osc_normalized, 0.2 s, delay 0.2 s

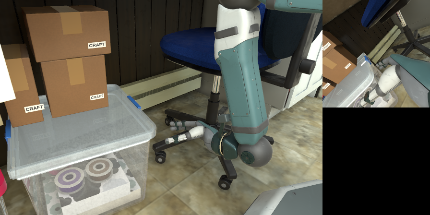R 482 -206 341, 97 13 -20, 9 -98 -19, 96, tips 16 -12 123, 21 105 124, 4 106 126. Camera 376 372 741, 21 -85 -48, -97 -25 3

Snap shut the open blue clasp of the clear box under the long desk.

[-0.001, 0.004, 0.001, 0.000, 0.000, 0.000, -1.00, 0.000, 0.000, 0.000, 0.000, 0.000, 0.000, 0.000, 0.000, 0.000]
